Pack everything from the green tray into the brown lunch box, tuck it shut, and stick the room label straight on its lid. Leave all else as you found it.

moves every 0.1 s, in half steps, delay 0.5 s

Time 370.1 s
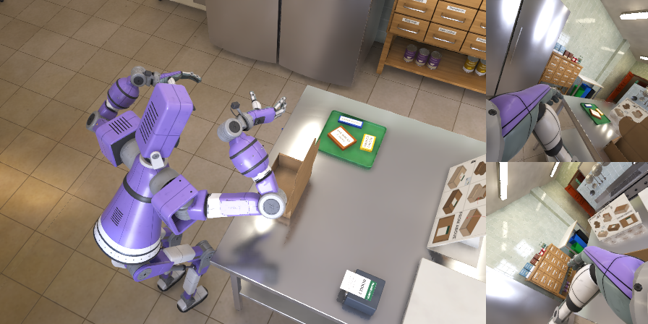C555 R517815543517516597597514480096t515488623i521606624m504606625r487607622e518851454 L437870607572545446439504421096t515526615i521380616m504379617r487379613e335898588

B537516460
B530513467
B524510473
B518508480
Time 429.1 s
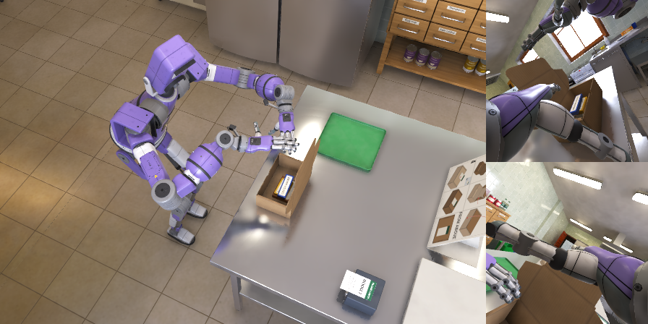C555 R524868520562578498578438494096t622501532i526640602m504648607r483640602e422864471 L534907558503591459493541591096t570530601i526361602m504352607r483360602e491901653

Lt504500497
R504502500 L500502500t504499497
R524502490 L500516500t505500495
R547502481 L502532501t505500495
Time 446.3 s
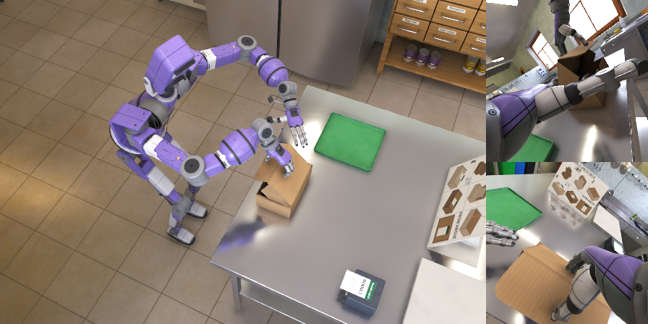C555 R525892521485599507589517457079t515502625i521597626m504596626r488590622e448856491 L546917574509593464478537590096t622498532i529353592m501352607r484359602e493872671

R497516501487500475500t500503500i500497500m500498500
R500514500487500475500
R503516499487500473500e487516490
R503516499487500473500t500503500i500497500m500498500
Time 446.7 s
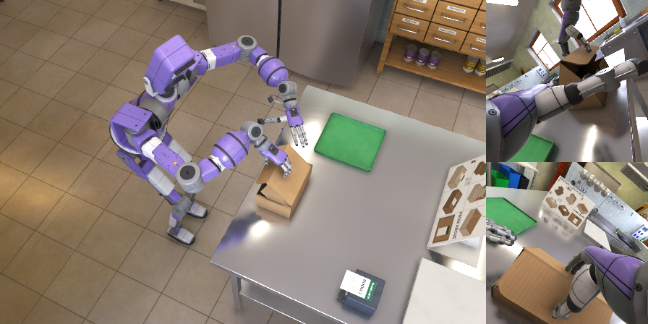C555 R525895521501600499590499456073t515503626i521591626m504592626r488589622e443860486 L546917574509593464478537590096t622498532i529353592m501352607r484359602e493872671

R501514498487500473500m500498500
R503514499486500472500t500503500m500497500
R503514497486500472500t500503500i500497500
R498520499487500475500t500504499m500498500
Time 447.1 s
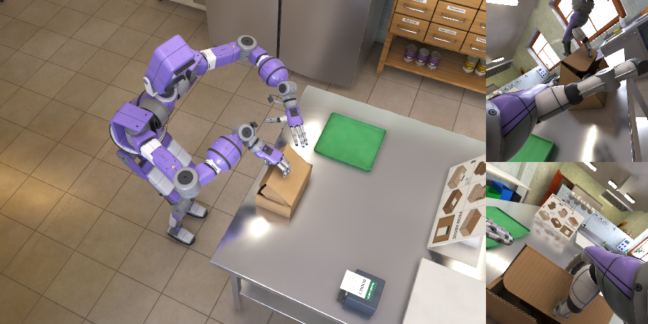C555 R525898521523597489587475458067t515506625i521587626m504590625r488589622e440864483 L546916574509593464478537590096t622498532i529353592m501352607r484359602e493872671

R492524503488500478500i500497499m500498500
R493518501493500486500t500504499i500496499m500497500
Rt500504500i500493500m500496500e500502500
Rt500505500m500495500
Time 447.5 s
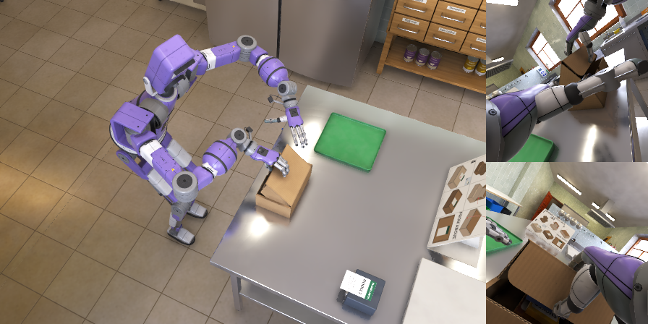C555 R526900521541589480580454461063t515508625i521585626m504587625r488589622e437868482 L545917574509593464478537590096t622498532i529353592m501352607r484359602e493872671

R500502500i500493500
Rt500506500
R498508499499500497500t500503500i500497500m500498500
R495514502495500491500t500499500i500501500m500501500
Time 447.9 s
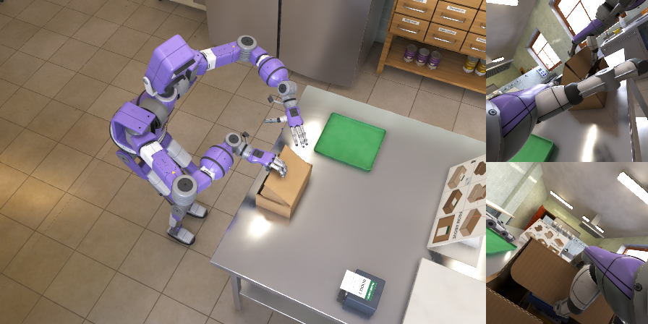C555 R525903521553581475573441465059t515511624i521584625m504585625r488589622e436874481 L546916574509593464478537590096t622498532i529353592m501352607r484359602e493872671

R492520503494502489500t500499500r500499500
R492524503495502487500r500497500
R492516503498500495500t500501500i500498500m500499500r500496500
R492502503505500513500t500504500
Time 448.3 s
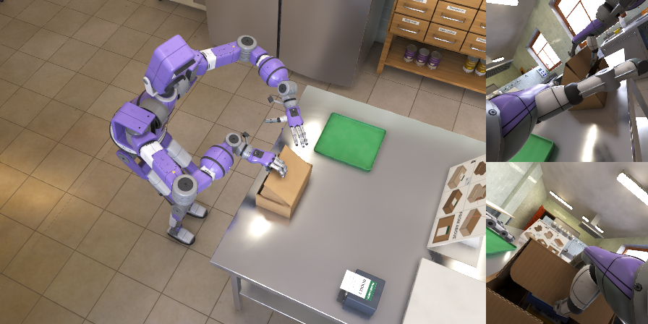C555 R525903521553581474573441465057t515511624i521583626m505583625r488589622e436873481 L546916574509593464478537590096t622498532i529353592m501352607r484359602e493872671

R492490503513500527500t500508500i499495500m499497500r500494500e504470495
R490490504515500532500e504466495
R487496505514500528500r500498500e503476497 L500500500
R486506507509500519500i500494499m500495499r500499500
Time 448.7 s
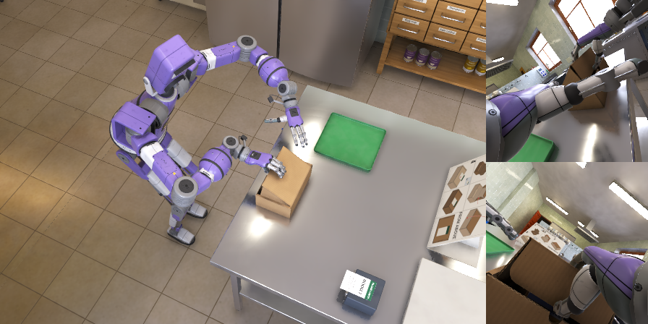C555 R524906522559575471568434467060t515510624i521585626m505585625r488587622e435877482 L546916574509593464478537590096t622498532i529353592m501352607r484359602e493872671

R487516505504500510500t500505500i500495500m500496500r500499500
R489518506503500508500
R489522506504500506500
R491524505t500503499i500496500r500499500
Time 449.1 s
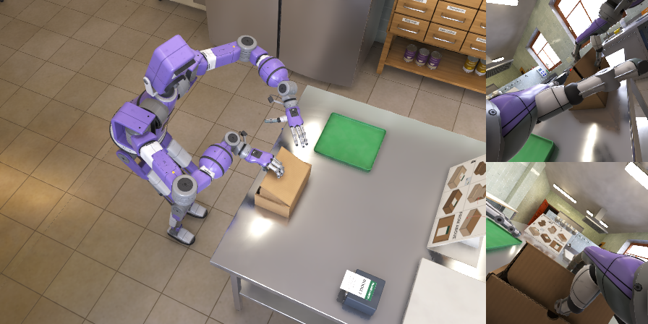C555 R522905523544587478578450462056t515513625i521585626m504585626r487582622e436873481 L546916574509593464478537590096t622498532i529353592m501352607r484359602e493872671

R492528503t500501499i500497500m501497499
R495528502t500499500i500499500
R497526503t500498500
R497524501t500498500m500498500
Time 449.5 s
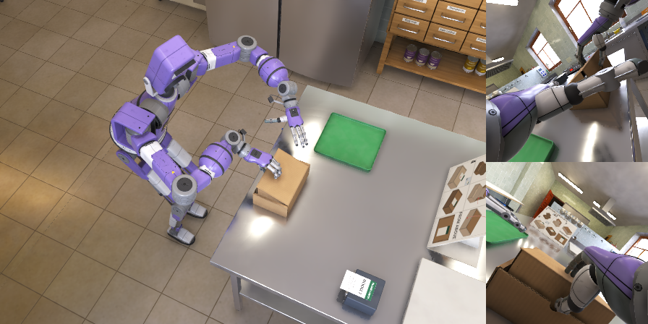C555 R519908524537591481582458460054t515515625i521584626m504585626r488581622e436872481 L546917574509593464478537590096t622498532i529353592m501352607r484359602e493872671

R500520500t500497500r500503500
R500514500
R500510500t500496500i500501500
R500510500
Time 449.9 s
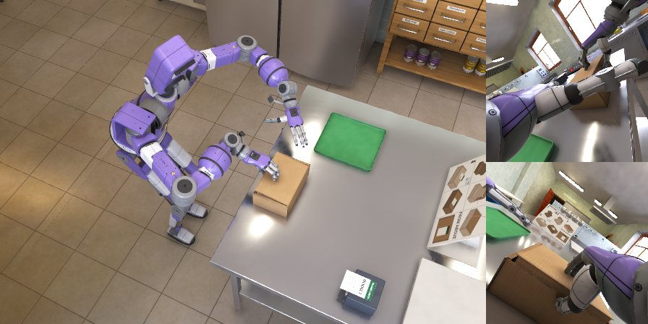C555 R517913525537591482582459460054t515515624i521583626m504585625r488581622e435875481 L546916574509593464478537590096t622498532i529353592m501352607r484359602e493872671

Rm500496500
Ri500499499
Ri500499500m500495501
R501494498t500506500i500496500r500495500e501488498
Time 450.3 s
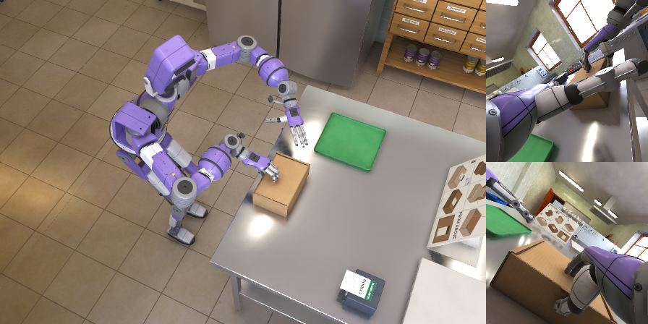C555 R517916525537591482582459460057t515513624i521583626m504586625r488583622e435877481 L546916574509593464478537590096t622498532i529353592m501352607r484359602e493872671

R499464493i500494500e500472494
R489444474499504502500i500495500m500495500r500495500e488464482 Le503492499
R472448443496508500500i500499500e464468467
R461464418492510499500t501512499i500494500m500496499r500496500e442476458
R454478407492512499500t501514498i500493499m500495499r500499500e431482458
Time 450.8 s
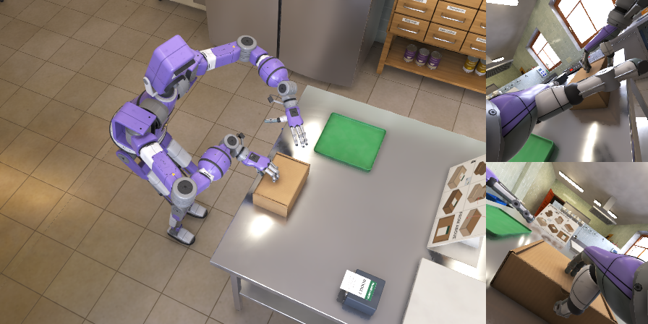C555 R517916525537591482582458460059t515511624i521584625m504586625r488583622e435877481 L546917574509593464478537590096t622498532i529353592m501352607r484359602e493872671

R455484405492512499500t500498500i500499500m500498500e427486461
R453488405492514499500e424488464
R453488406492512499500e422488469
R453486405492512499500e421486476
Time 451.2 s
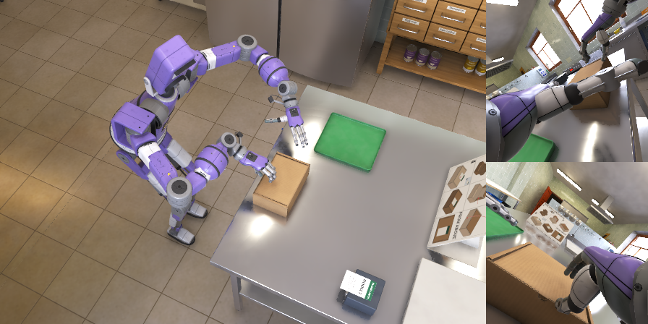C555 R514907519536591480581459459048t515516624i521578625m504580626r488578622e432871477 L546916574509593464478537590096t622498532i529353592m501352607r484359602e494871671

R454488407491512501500e425490482
R455488410491512501500e425488484
R461490418492512499500
R471492440494508498500
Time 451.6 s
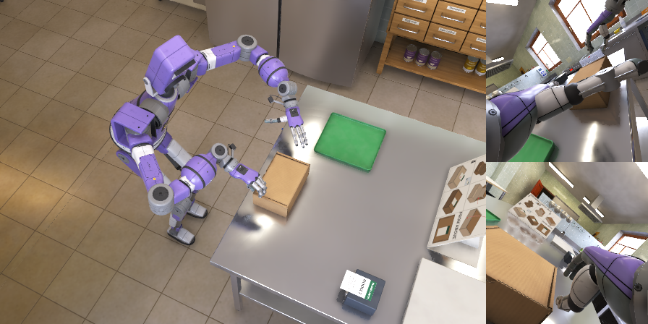C555 R505903499535589471577455454041t515520624i521575625m504577625r488577622e416868469 L546917574509593464478537590096t622498532i529353592m501352607r484359602e494871671

R481494462496506498500
hold
R499500497
hold
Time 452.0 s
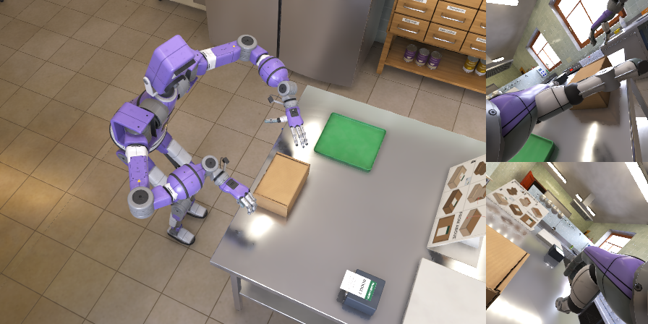C555 R495900478532587463572452451045t515517624i521576625m504577625r488577622e399866464 L546917574509593464478537590096t622498532i529353592m501352607r484359602e494871671

R500500500
B502499501
B511497506
B523494513
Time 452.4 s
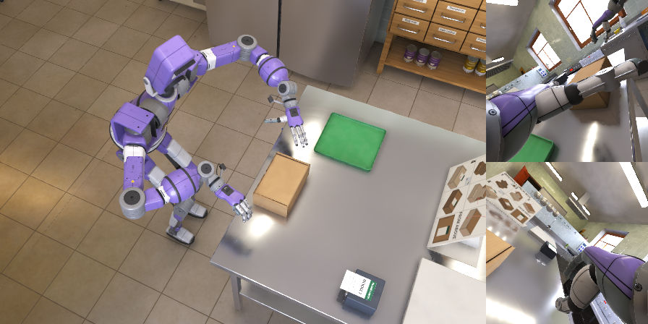C555 R490899469532585459570450449045t515517624i521576625m504577625r488577622e392865463 L546917574509593464478537590096t622498532i529353592m501352607r484359602e494871671

B536492521
B547489527
B556487531
B562486534
B564486536
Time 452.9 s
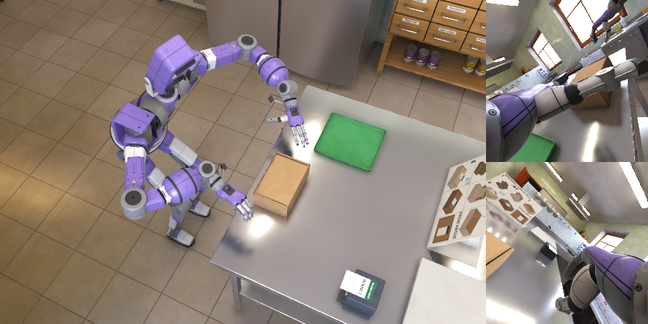C555 R493898469532585459570449450045t515517624i521576625m504577625r488577622e394865462 L547916574510593464477537590096t622498532i529353592m501352607r484359602e494871670

B563487536
B558487534
B551488529
B542490524
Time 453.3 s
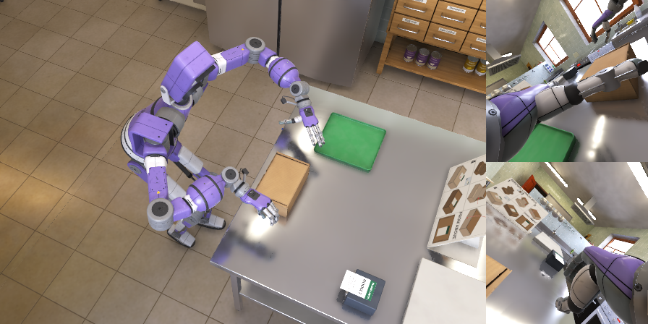C555 R520899464535585462574449455045t515517624i521576625m504577625r488577622e418865451 L565916573512593465470537588096t622498532i529353592m501352607r484359602e503871666

B530493517
B517496510
hold
hold
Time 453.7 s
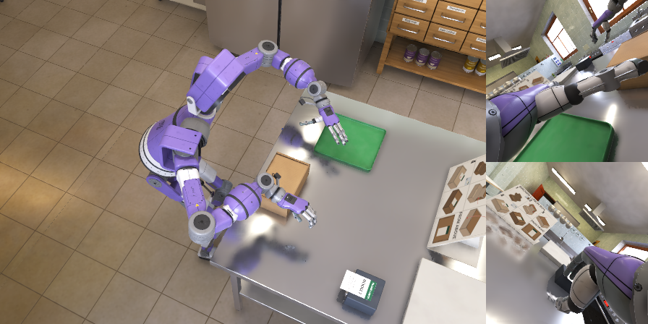C555 R554899462539586466578450463045t515517624i521576625m504577625r488577622e455865438 L588917575515593467461537584096t622498532i529353592m501352607r484359602e517871661

hold
hold
hold
hold
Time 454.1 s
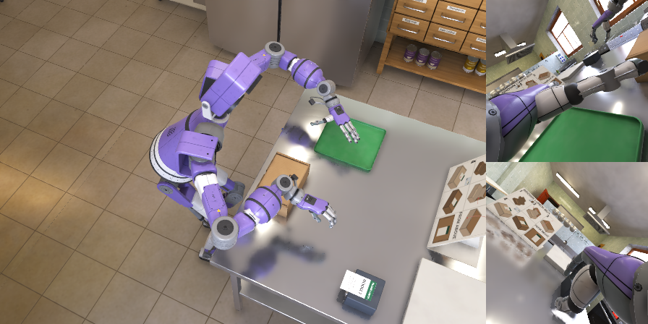C555 R569899462540586467580450467045t515517624i521576625m504577625r488577622e474865433 L598917576517593467457537583096t622498532i529353592m501352607r484359602e524871659

hold
R497506471499500493500
R497516440496498483500
R495522413495498476500
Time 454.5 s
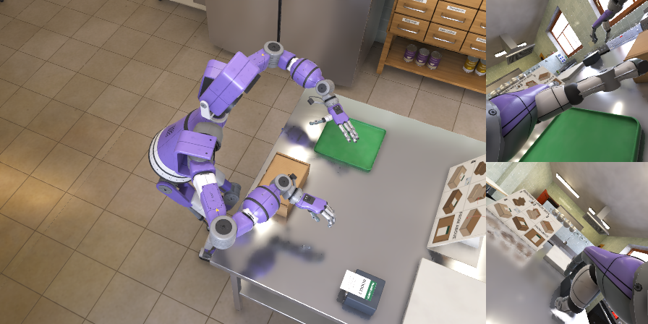C555 R568899462540585467580449467045t515517624i521576625m504577625r488577622e474865433 L597916577517593467457537583096t622498532i529353592m501352607r484359602e524871659

R495526398495498472500
R495526394495498470500
R494528396495496470500
R494528396495496470500
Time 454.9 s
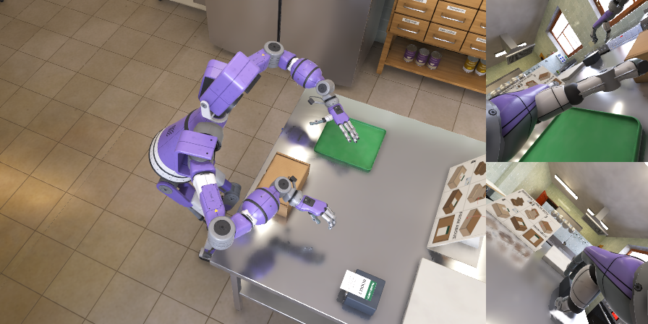C555 R568900459543584467578447467045t515517624i521576625m504577625r488577622e472865433 L597917577517593467457537583096t622498532i529353592m501352607r484359602e524871659

R494528400495498472500
R496520422496498479500
R496514446497498486500
R498506473
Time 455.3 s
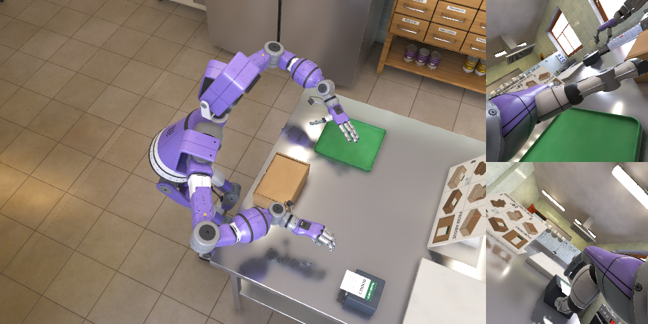C555 R568904438560572465566431471045t515517624i521576625m504577625r488577622e458868430 L597917577517593467457537583096t622498532i529353592m501352607r484359602e524871659

R499502493499500497500
R500500500
hold
R505502498t500502500i500497500m500497500r500497500
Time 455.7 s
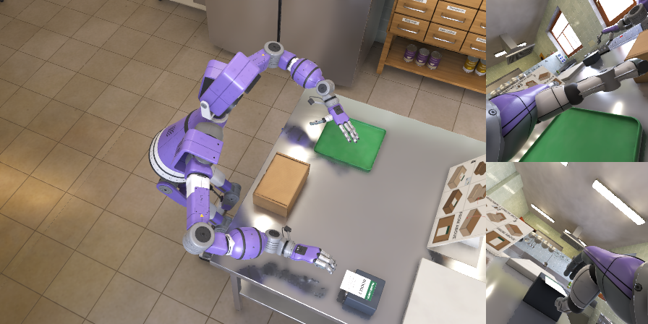C555 R567909419572559464554420474045t515517624i521576625m504577625r488577622e452869430 L597917577517593467457537583096t622498532i529353592m501352607r484359602e524871659

R529512488501500498500t500508500i500495500m500495500r500494500e530504502
R551524476t500509500m500495500
R562524472t500504500i500495500m500495500r500494500
R559522473t500503500i500495500m500495500
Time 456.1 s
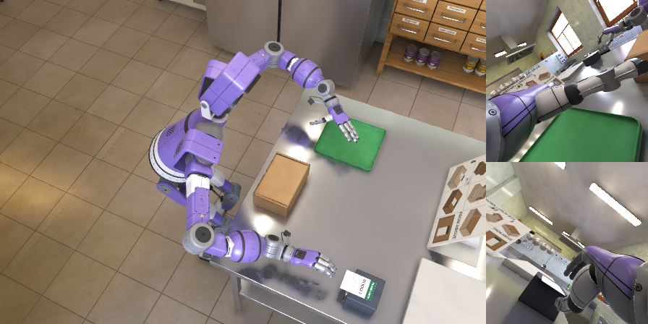C555 R567910417573558464552418475045t515517624i521576625m504577625r488577622e452870430 L597917577517593467457537583096t622498532i529353592m501352607r484359602e524871659

R546508478t500502500i500498500m500499500
R533502483t501516496i500492498m500496498
R517500490t500499500i500499500m500499500
R506500496t501511497i500492498m500495499
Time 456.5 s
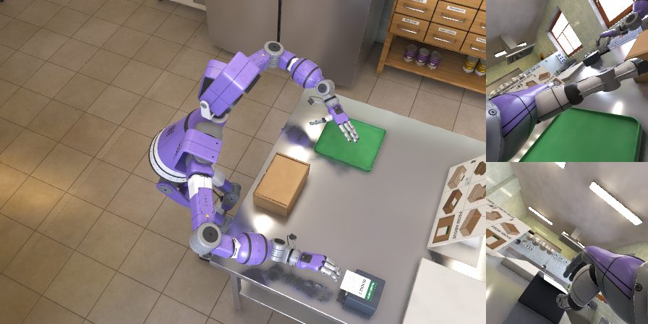C555 R574913413574557464551418475033t515524624i521572625m504572625r488571622e458871431 L597917577517593467457537583096t622498532i529353592m501352607r484359602e524871659

Rt499493502i500503501m500500501
hold
hold
hold
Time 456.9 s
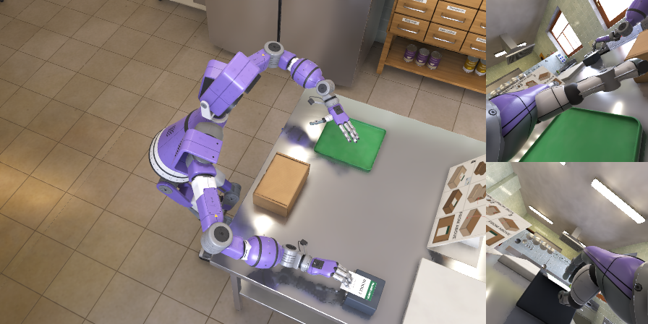C555 R584915409574557464551418475019t516532623i521565624m504568624r488568622e468875433 L597917577517593467457537583096t622498532i529353592m501352607r484359602e524871659

hold
R497502501
hold
R500500500
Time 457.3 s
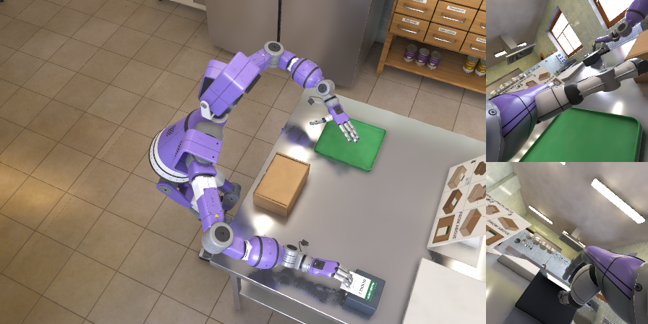C555 R584915409574557464551418475024t515528624i521566625m504567625r488568622e468876433 L597917577517593467457537583096t622498532i529353592m501352607r484359602e524871659

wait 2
Rt500505500i500495500m500495500r500494500
hold
Rt500505500i500495500m500495500r500494500
Rt500504500i500495500m500495500r500494500
Rt500504500i500495500m500495500r500494500
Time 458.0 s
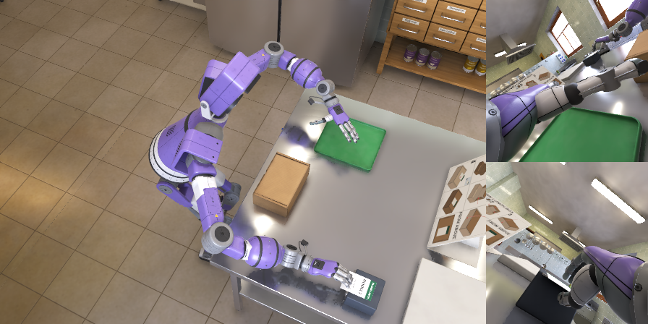C555 R584915409574557464551418475026t515526624i521567625m504567625r488568622e468876433 L597917577517593467457537583096t622498532i529353592m501352607r484359602e524871659

Rt500504500i500495500m500495500r500494499
Rt500504500i500495500m500495500r500494499
Rt500504500i500495500m500495500r500494500
Rt500505500i500494500m500495500
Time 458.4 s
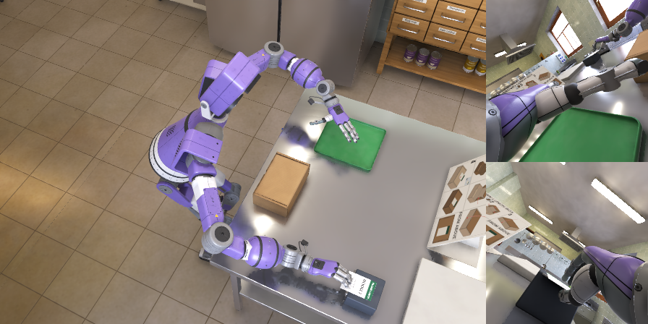C555 R584915409574557464551418475016t515531624i521562625m504562625r488562622e468876433 L597917577517593467457537583096t622498532i529353592m501352607r484359602e524871659

Rt500505500m500499500
Rt501505498i500497498m500498498r500497500
Rt501510496i500495497m500497498
Rt502514494i499492496m500495497r500497498
